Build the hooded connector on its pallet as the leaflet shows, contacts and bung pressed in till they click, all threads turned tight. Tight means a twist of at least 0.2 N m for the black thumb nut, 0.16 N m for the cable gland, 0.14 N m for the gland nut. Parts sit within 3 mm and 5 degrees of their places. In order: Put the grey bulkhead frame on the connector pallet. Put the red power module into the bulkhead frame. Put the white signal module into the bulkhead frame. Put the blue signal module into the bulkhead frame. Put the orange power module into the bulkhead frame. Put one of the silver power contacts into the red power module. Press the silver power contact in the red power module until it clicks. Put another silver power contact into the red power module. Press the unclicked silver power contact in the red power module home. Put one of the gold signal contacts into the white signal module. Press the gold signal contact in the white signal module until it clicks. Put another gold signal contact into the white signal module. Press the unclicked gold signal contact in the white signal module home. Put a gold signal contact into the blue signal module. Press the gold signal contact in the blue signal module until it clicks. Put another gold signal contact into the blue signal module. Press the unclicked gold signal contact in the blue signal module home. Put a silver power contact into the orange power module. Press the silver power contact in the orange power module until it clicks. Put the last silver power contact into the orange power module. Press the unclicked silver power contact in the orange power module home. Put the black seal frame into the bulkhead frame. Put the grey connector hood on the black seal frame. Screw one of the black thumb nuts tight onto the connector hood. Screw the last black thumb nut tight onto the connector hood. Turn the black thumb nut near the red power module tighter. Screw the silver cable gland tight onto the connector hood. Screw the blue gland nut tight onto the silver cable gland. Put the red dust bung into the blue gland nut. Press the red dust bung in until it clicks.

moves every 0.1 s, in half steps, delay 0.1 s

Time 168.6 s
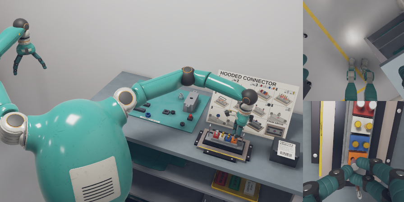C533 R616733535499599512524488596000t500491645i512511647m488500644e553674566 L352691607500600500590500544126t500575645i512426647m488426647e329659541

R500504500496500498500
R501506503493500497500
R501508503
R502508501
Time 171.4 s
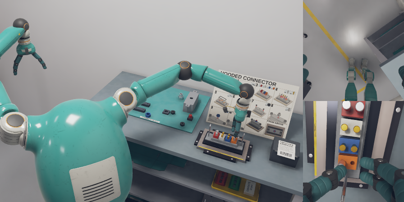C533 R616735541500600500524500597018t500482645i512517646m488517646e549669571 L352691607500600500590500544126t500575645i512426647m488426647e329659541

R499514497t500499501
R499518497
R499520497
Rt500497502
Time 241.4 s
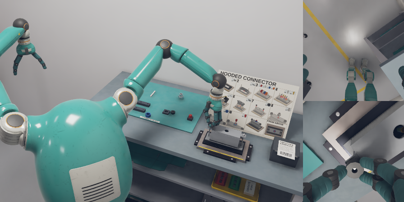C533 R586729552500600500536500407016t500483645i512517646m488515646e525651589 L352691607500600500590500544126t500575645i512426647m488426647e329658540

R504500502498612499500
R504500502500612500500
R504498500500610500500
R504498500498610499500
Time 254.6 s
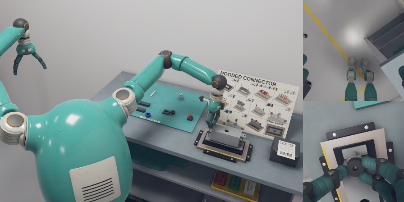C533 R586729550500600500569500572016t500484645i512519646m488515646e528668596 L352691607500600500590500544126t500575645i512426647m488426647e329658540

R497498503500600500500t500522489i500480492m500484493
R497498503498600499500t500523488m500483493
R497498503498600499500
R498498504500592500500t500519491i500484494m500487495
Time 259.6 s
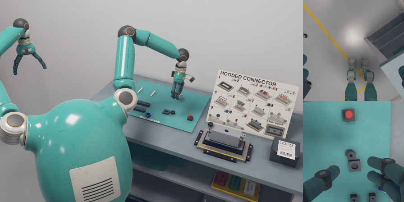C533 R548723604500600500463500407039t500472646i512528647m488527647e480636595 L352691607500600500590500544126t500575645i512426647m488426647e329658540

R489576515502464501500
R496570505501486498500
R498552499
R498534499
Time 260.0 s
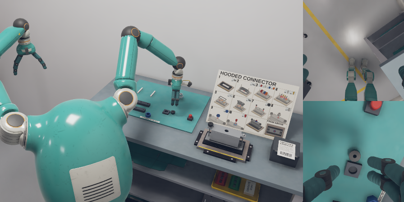C533 R545739608500600500492500400039t500472646i512528647m488527647e486638597 L352691607500600500590500544126t500575645i512426647m488426647e329658540

R500516500
hold
hold
R497514501
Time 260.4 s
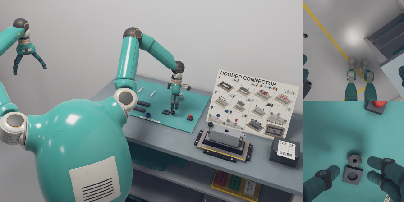C533 R545742608500600500492500400039t500472646i512528647m488527647e487639597 L352691607500600500590500544126t500575645i512426647m488426647e329658540

R496530500
R496542500
R496544500
R498536499502500501500
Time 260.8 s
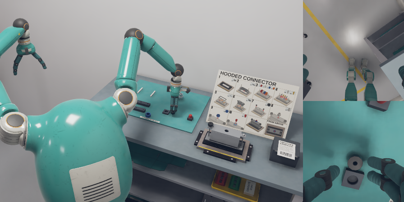C533 R544747608500600500492500400039t500472646i512528647m488527647e489641598 L352691607500600500590500544126t500575645i512426647m488426647e329658540

R498524499
R500512500
R500504500
hold
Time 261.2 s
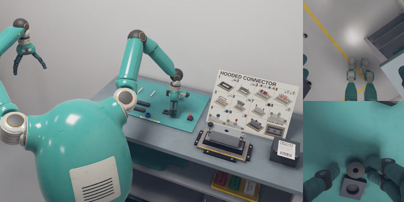C533 R544753608500600500492500400039t500472646i512528647m488527647e492643599 L352691607500600500590500544126t500575645i512426647m488426647e329658540

Rt500504500i500495500m500496500
Rt500505500i500494500m500495500
Rt500505500m500495500
Rt500505500i500494500m500495500
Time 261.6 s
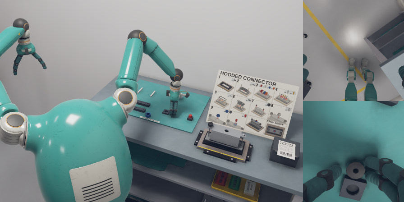C533 R544753608500600500492500400032t500475645i512524647m488524647e492643599 L352691607500600500590500544126t500575645i512426647m488426647e329658540

Rt500505500i500494500m500495500
Rt500505500i500494500m500495500
Rt500505500i500494500m500495500
Rt500500499i500499500m500495500
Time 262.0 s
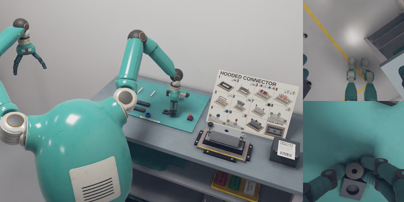C533 R544753608500600500492500400021t500481646i512518647m488518647e492643599 L352691607500600500590500544126t500575645i512426647m488426647e329658540

Rm500495500
Rt500510497i500491497m500494498
Rt500519493i500485494m500490495
Rt500519493m500489495
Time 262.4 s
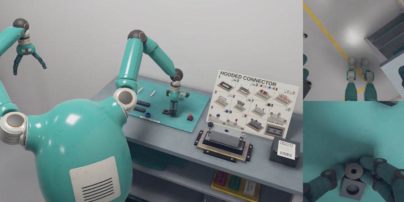C533 R544753608500600500492500400018t500481645i512517647m488516647e492643599 L352691607500600500590500544126t500575645i512426647m488426647e329658540

hold
Ri500486495
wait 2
R500494500
R500488500
R500480500
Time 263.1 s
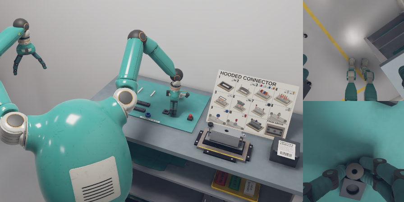C533 R544753608500600500492500400017t500482645i512517647m488516646e492642599 L352691607500600500590500544126t500575645i512426647m488426647e329658540

R501474498
R500472500
R500474500
R500484500
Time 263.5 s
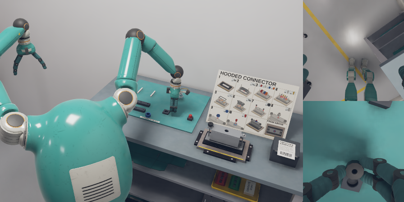C533 R544748608500600501492501400017t500482645i512517647m488516646e489640598 L352691607500600500590500544126t500575645i512426647m488426647e329658540

hold
hold
hold
R510488491497498501500
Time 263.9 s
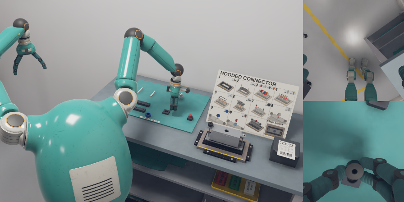C533 R544746608500600501492501400017t500482645i512517647m488516646e488640597 L352691607500600500590500544126t500575645i512426647m488426647e329658540

R521476481498494499500
R536464467500490500500
R548454455500486500500e522488485
R560448445500482500500e521500496
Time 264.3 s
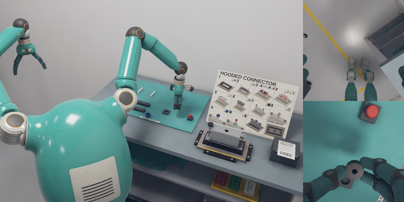C533 R550740603500600500497500400017t500482645i512517647m488516646e490638596 L352691607500600500590500544126t500575645i512426647m488426647e329658540

R567450440500480500500e528508501
R571454437500480500500e540514504
R574462434500480500500e551514498
R577468431500480500500e561518496
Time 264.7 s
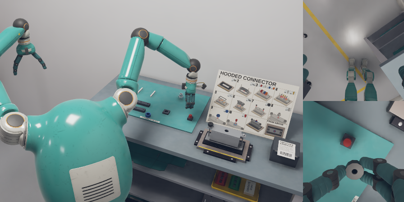C533 R566728588500600500514500401017t500482645i512517647m488516646e499639595 L352691607500600500590500544126t500575645i512426647m488426647e329658540

R576476428499478502500e569522492
R578482429500478500500e574528490
R578490429500478500500e576530485
R579496427500478500500e579540484
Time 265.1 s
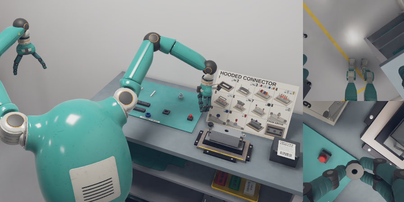C533 R581724574499600500528500404017t500482645i512517647m488516646e511643593 L352691607500600500590500544126t500575645i512426647m488426647e329658540

R579498427500476500500e579538473
R580500425501476498500e580534460
R578502429501478498500e580546460
R579502427500478500500t500517493i500485494m500487495e579560458
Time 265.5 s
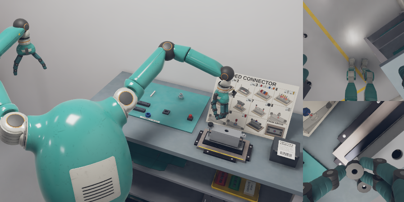C533 R600723557499600500546501411017t500482645i512517647m488516646e533654585 L352691607500600500590500544126t500575645i512426647m488426647e329658540

R579502427498478499500t500519491i500483493m500486494
R574502434501478498500t500522490i500482492m500484493
R568500438501480498500t500523490i500481492m500483493
R558502446501484498500
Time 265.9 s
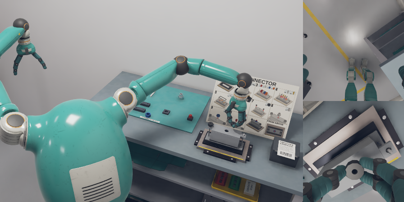C533 R614723543499600500558500419017t500483645i512516647m488516646e545664575 L352691607500600500590500544126t500575645i512426647m488426647e329658540

R546502459501488498500t500522490
R532500470501492498500
R522500479500494500500t500520491i500483493m500485494
R511500489t500518493i500485494m500487495
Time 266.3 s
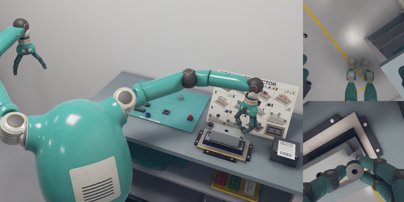C533 R623724535500600500565500424017t500483645i512516647m488516646e554675563 L352691607500600500590500544126t500575645i512426647m488426647e329658540

Rt500516494i500486495m500489496
hold
hold
R502500501
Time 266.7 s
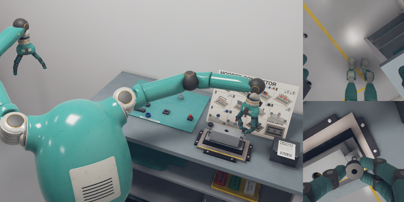C533 R624724534500600500566500425017t500482645i512516647m488516646e555677561 L352691607500600500590500544126t500575645i512426647m488426647e329658540

R506502502
R506504502
hold
R500504500
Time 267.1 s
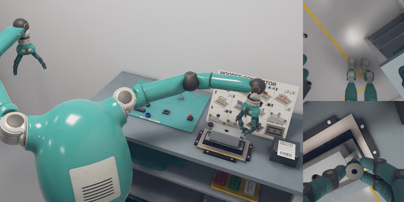C533 R625724535500600500566500425017t500482645i512516647m488516646e556677560 L352691607500600500590500544126t500575645i512426647m488426647e329658540

R500508500
R499510502
R499510502
R500510500
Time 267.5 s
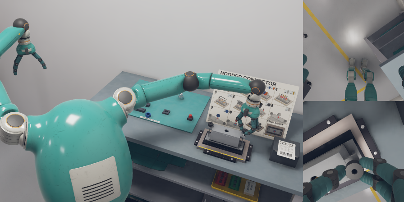C533 R625726535500600500566500424017t500482645i512516647m488516646e556677560 L352691607500600500590500544126t500575645i512426647m488426647e329658540

R500508500
R500508500
R500510500
R502512501
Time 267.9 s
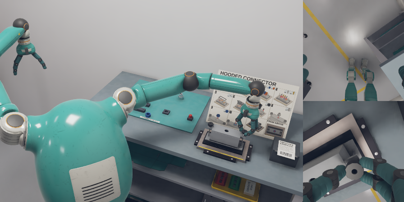C533 R625727535500600500566500424017t500482645i512516647m488516646e556677561 L352691607500600500590500544126t500575645i512426647m488426647e329658540

R502510501
R500508500
R500508500t500519492i500485494m500487495
Rt500521490i500483493m500485494
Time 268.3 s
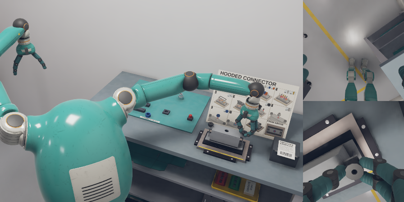C533 R625729535500600500566500425017t500482645i512516647m488516646e555678561 L352691607500600500590500544126t500575645i512426647m488426647e329658540

R502500501t500523489i500481492m500484493
hold
hold
Ri500482493
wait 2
R502502501500544500500t500524488i500481492m500482492
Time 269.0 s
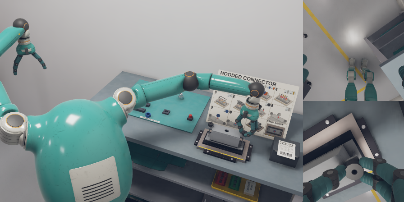C533 R625729535500600500566500424017t500482645i512516646m488515646e556678561 L352691607500600500590500544126t500575645i512426647m488426647e329658540

R502502501498590499500t500525487i500480491
R502502501498608499500m500481492
R503502499498610499500
R503502499500610500500
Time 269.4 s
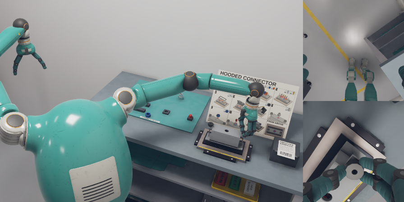C533 R625729535500600500520500402016t500483645i512516646m488516646e555678561 L352691607500600500590500544126t500575645i512426647m488426647e329658540

R503504499498610499500
R503504499498610499500
R503502499498610499500
R503502499500610500500
